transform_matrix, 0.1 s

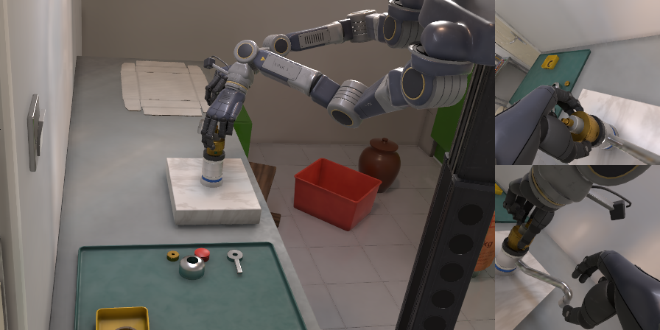R 549 -210 207, 27 21 -94, 74 58 34, 46, tips 15 16 124, 24 77 126, 6 78 126, -10 40 67, -22 40 59. L 535 -39 176, 0 0 -100, -36 -93 0, 44, tips 14 -17 125, 25 -76 126, 6 -77 126, -10 -40 66, -21 -39 60. Base. Camera 375 1434 884, 4 -89 -46, -99 -11 11
right matrix: -0.613 0.743 0.270 0.549 0.790 0.575 0.211 -0.210 0.001 0.342 -0.940 0.207; gripper: 0.046; thumb: 0.015 0.016 0.124; index: 0.024 0.077 0.126; middle: 0.006 0.078 0.126; ring: -0.010 0.040 0.067; little: -0.022 0.040 0.059
left matrix: 0.934 -0.357 0.001 0.535 -0.357 -0.934 0.000 -0.039 0.001 0.000 -1.000 0.176; gripper: 0.044; thumb: 0.014 -0.017 0.125; index: 0.025 -0.076 0.126; middle: 0.006 -0.077 0.126; ring: -0.010 -0.040 0.066; little: -0.021 -0.039 0.060
base: 0.000 0.000 0.000

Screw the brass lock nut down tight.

right matrix: -0.613 0.743 0.270 0.548 0.790 0.576 0.210 -0.210 0.000 0.342 -0.940 0.207; ring: -0.010 0.041 0.066; little: -0.021 0.040 0.059
left matrix: 0.949 -0.315 0.000 0.535 -0.315 -0.949 0.001 -0.038 -0.001 -0.001 -1.000 0.177; gripper: 0.029; thumb: 0.017 -0.029 0.123; index: 0.024 -0.071 0.125; middle: 0.006 -0.071 0.124; ring: -0.010 -0.041 0.065; little: -0.021 -0.039 0.059
